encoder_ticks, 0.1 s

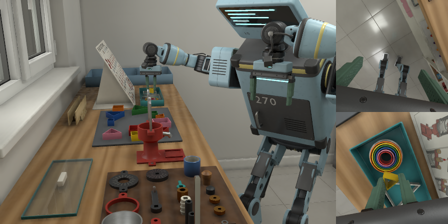R joints -48 48 100 98 85 -108 -68, 97 -714 933, 1 0 -100, 54 -84 0, 26. L joints 145 30 -85 109 115 -99 82, 421 99 1051, 0 0 -100, 0 -100 0, 110. Torso joints 345. Base. Camera 1476 542 1328, -74 -61 -28, -63 77 -2
1499,2594,3188,3158,3020,816,1271,26,3698,2392,1081,3290,3358,925,2980,110,345,0,0,2048

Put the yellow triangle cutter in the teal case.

1488,2580,3198,3092,3005,823,1087,22,3698,2392,1081,3290,3358,925,2980,110,345,0,0,2048
